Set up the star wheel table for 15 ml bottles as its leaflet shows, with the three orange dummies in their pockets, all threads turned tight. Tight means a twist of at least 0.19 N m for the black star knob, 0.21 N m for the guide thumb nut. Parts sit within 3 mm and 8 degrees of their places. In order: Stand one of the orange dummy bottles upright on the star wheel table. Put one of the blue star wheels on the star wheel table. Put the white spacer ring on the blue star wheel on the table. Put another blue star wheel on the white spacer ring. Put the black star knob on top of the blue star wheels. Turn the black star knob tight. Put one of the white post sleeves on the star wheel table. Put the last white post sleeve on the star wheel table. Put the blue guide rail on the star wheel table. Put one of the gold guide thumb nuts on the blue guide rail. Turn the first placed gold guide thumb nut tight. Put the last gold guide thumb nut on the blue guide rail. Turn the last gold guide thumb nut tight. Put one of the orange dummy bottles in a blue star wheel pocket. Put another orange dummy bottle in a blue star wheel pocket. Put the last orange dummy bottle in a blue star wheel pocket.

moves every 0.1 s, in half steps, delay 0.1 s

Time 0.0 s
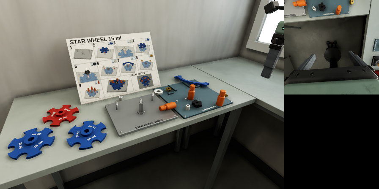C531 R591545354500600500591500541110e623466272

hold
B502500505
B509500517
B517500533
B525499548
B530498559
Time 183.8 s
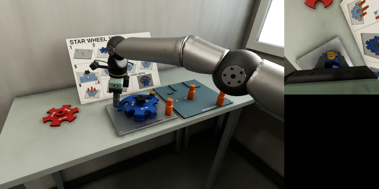C531 R471596394488599509489490599037e549536333

R500500500512386489500
R500500500511392492500
R500500500510414493500
R500498500508440493462
R498502501504470498500
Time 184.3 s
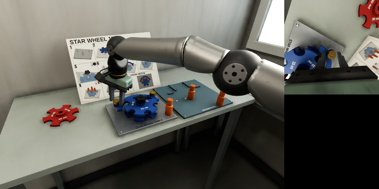C531 R471595394489599509411486544037e549537334

hold
R500500500500500500500
R500500500500504500500
R500500500498522501500
R500500500496544505500
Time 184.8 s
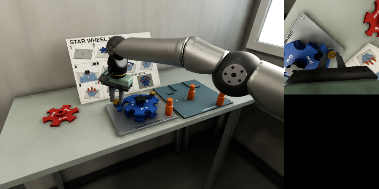C531 R471595394489599509406487532027e549537334

R500500500491574509500
R500500500488600511500
R498500501488612511500
R498500501488612511500
R498500501488612511500
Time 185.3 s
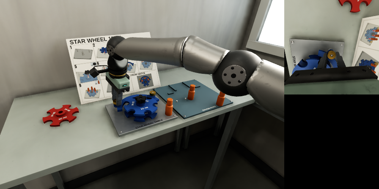C531 R471596394489599509445486582027e549537333

R498500501488612511500
R496500502488612511500
R497500504488612511500
R497500504488612511500
R497500504489614513500
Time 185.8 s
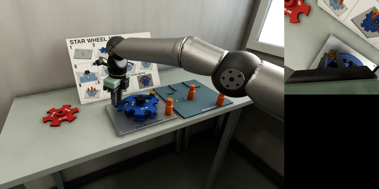C531 R471596394489599509555498583027e548537332

R497500504489614513500
R498498505487612514500
R500498504487612514500
R500498504487614514500
R500500504489614513500
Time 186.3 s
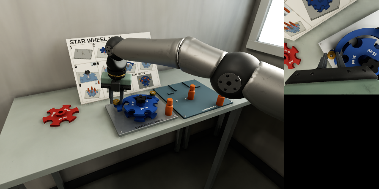C531 R470596393490599509599511492027e547537331

R500500504489612513500
R502500504488612511500
R502500504488608511500
R502500504491588509500
R499500503494564506500
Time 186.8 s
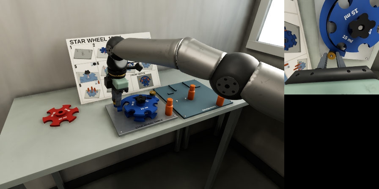C531 R471596394489599509540513409028e546537330

R498500501497542504500
R499500503499528503500
R499500503499514503500
hold
hold
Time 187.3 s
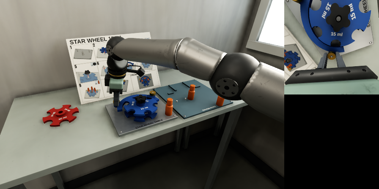C531 R471596394489599509504509401027e546537330

R499500503501514502500
R499500503499528503500
R499500503497534504500
R499500503497534504500
R499500503499522503500
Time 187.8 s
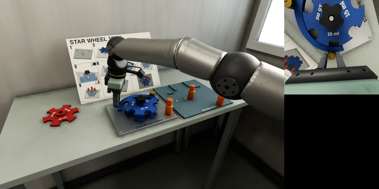C531 R471596394489599508489507401027e546537330

hold
R499498503502504499500
hold
hold
R497500504503502501511
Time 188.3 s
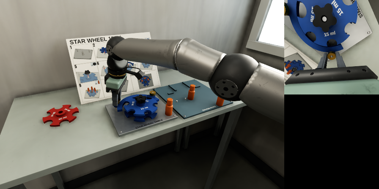C531 R471596394489599508479506402027e546537330

hold
hold
hold
hold
hold
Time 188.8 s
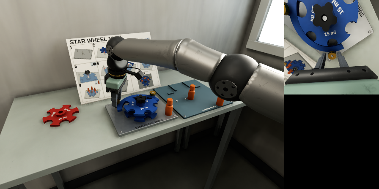C531 R471596394489599509478507403038e546537330

R502482499
R504462498500498500500
R517438498500494500500
R538428500498488496500
R569442510497476495500e539412501
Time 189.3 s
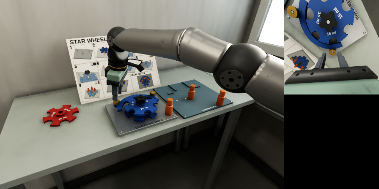C531 R473586394489599509481507402038e547532329

R594474522497466490500e552416508
R606490527496460488500
R605494530496458489500
R606496531499458489500
R608496530501458488500
